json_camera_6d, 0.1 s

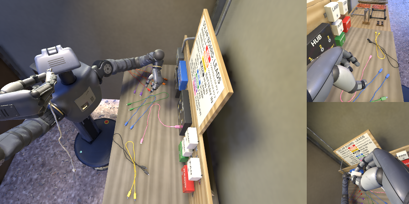R -269 -62 417, 16 -63 76, 98 18 -5, 2, tips 16 36 123, 16 60 125, 6 46 62, -10 43 56, -22 41 51. L -29 -88 1079, -54 67 50, -49 -74 46, 24, tips 15 -20 125, 16 -74 126, 6 -44 74, -10 -41 66, -21 -39 60. Base. Camera 1116, 5 -56 -83
{"right": {"position": [-0.269, -0.062, 0.417], "rotation": [0.105, -0.751, -0.652, 0.982, 0.183, -0.053], "gripper": 0.002, "thumb": [0.016, 0.036, 0.123], "index": [0.016, 0.060, 0.125], "middle": [0.006, 0.046, 0.062], "ring": [-0.010, 0.043, 0.056], "little": [-0.022, 0.041, 0.051]}, "left": {"position": [-0.029, -0.088, 1.079], "rotation": [-0.684, -0.002, -0.729, -0.490, -0.739, 0.462], "gripper": 0.024, "thumb": [0.015, -0.020, 0.125], "index": [0.016, -0.074, 0.126], "middle": [0.006, -0.044, 0.074], "ring": [-0.010, -0.041, 0.066], "little": [-0.021, -0.039, 0.060]}, "base": [0.000, 0.000, 0.000]}

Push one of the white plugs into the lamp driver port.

{"right": {"position": [-0.269, -0.062, 0.417], "rotation": [0.105, -0.751, -0.652, 0.982, 0.183, -0.053], "gripper": 0.000, "thumb": [0.017, 0.048, 0.120], "index": [0.018, 0.048, 0.121], "middle": [0.006, 0.046, 0.062], "ring": [-0.011, 0.043, 0.056], "little": [-0.022, 0.041, 0.051]}, "left": {"position": [-0.029, -0.088, 1.079], "rotation": [-0.684, -0.002, -0.729, -0.490, -0.739, 0.462], "gripper": 0.024, "thumb": [0.015, -0.019, 0.125], "index": [0.016, -0.074, 0.126], "middle": [0.006, -0.044, 0.074], "ring": [-0.010, -0.041, 0.065], "little": [-0.021, -0.039, 0.060]}, "base": [0.000, 0.000, 0.000]}
